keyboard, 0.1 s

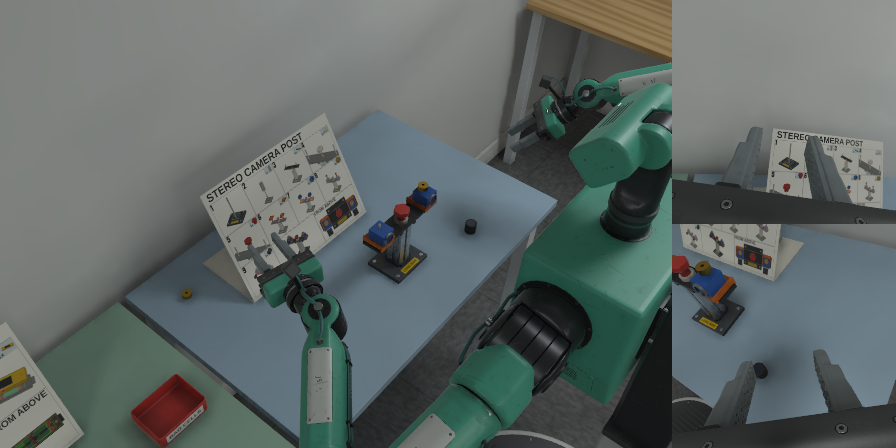R 440 1185 1457, -74 67 4, 6 0 100, 54. L -137 1037 959, -55 0 84, 83 -9 54, 40. Base. Camera 1444, 0 71 70, 100 0 0

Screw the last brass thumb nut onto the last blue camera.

L> a5 f17 s11 k4 q3 l3
